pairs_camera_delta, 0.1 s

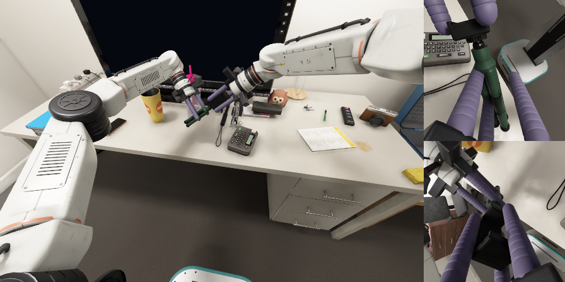R 14 -145 635, -72 40 57, 46 -34 82, 41. L -46 -104 682, 50 86 4, -47 31 -83, 43. Camera 592, 0 -70 -72

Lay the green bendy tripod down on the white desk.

R: position x=+0 y=+0 z=+0 rotation rx=-1.1 ry=+0.8 rz=+0.7 grip=-38 | L: position x=+0 y=+0 z=+0 rotation rx=+0.0 ry=+0.2 rz=+0.1 grip=-8
